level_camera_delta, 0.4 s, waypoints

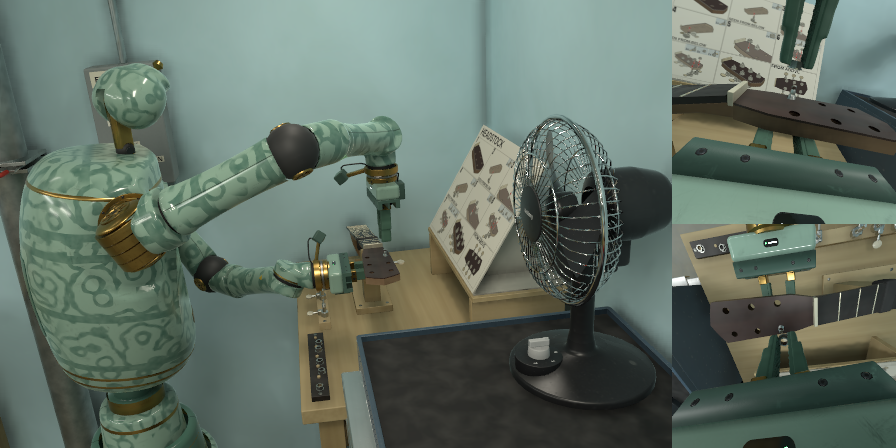R 62 487 1284, -1 100 -1, -16 1 99, 12. L 54 563 1282, 100 -1 6, 6 1 -100, 23. Base. Camera 735, -3 33 94, 100 9 0

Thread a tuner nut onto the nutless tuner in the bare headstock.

R497519496500500500488 L500498500500500499477
